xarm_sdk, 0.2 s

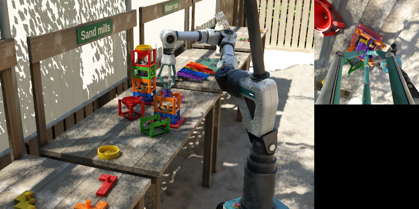R 250 -549 204, 0 0 -100, -68 74 0, 0, tips 0 -9 198, 4 2 199, -3 2 199. Base. Camera 1251 1400 903, -41 -85 -34, -90 43 0
arm.set_servo_cartesian([250.3, -548.7, 203.9, -180.0, 0.0, -137.5])
arm.set_gripper_position(0)
arm.move_thumb(0.0, -9.0, 198.3)
arm.move_index(4.5, 1.7, 198.9)
arm.move_middle(-3.2, 1.7, 199.2)
base.move(0.0, 0.0, 0.0)

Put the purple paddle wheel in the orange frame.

arm.set_servo_cartesian([250.7, -548.5, 193.4, -180.0, 0.0, -137.6])
arm.move_thumb(0.0, -5.0, 197.3)
arm.move_index(-0.5, -1.3, 196.9)
arm.move_middle(1.8, -1.3, 197.2)
base.move(-0.1, 0.0, 0.0)
